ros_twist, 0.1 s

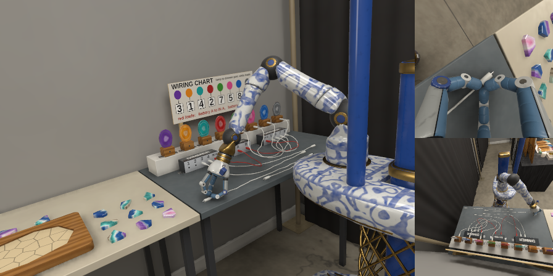R 369 419 832, -1 55 -83, 87 41 27, 5, tips 0 -13 129, 8 5 128, -8 5 128. Base. Camera -491 943 1347, 81 -52 -26, -56 -82 -11

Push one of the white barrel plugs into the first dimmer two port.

twist: {linear: {x: 0.005, y: 0.004, z: -0.012}, angular: {x: 0.00, y: 0.00, z: 0.00}}
gripper: {position: 0.016}
thumb: {thumb_x: 0.000, thumb_y: 0.000, thumb_z: 0.000}
index: {index_x: 0.000, index_y: 0.000, index_z: 0.000}
middle: {middle_x: 0.000, middle_y: 0.000, middle_z: 0.000}
cmd_vel: {linear: {x: 0.000, y: 0.000}, angular: {z: 0.00}}
